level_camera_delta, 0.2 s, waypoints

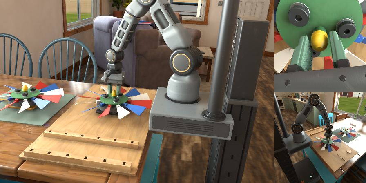R -98 480 1278, -1 100 0, -98 -1 21, 32. Base. Camera 1353, 1 35 94, 100 -4 0

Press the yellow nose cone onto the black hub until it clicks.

R501464500 B500500500
